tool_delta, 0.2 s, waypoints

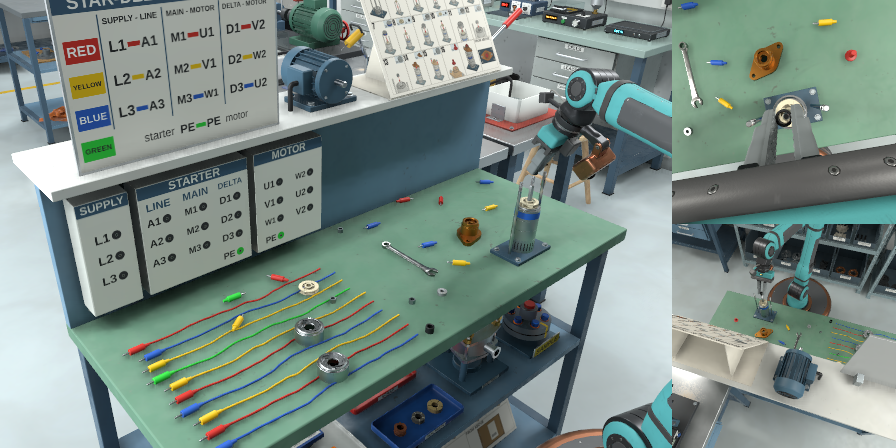R 464 587 1342, -27 91 32, 76 0 65, 17. Base. Camera 811, 1 48 87, 100 -2 0

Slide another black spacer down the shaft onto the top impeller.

R497501506500500500494 B500500500
